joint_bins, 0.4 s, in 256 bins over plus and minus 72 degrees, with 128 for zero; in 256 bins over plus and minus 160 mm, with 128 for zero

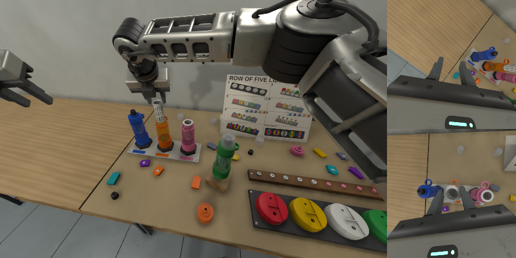R joints 111 -4 -102 67 -94 77 73, 551 82 1054, 50 0 -87, 0 -100 0, 39. L joints 114 74 -87 111 -96 91 46, 459 365 1112, 49 9 -86, 18 -98 0, 39. Torso joints 384. Base. Head -5 40. Camera 124 -8 1267, 76 -7 -64, -9 -100 0

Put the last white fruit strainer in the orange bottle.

120 128 122 133 120 120 136 78 128 128 128 128 128 128 128 90 128 128 128 128 128 128
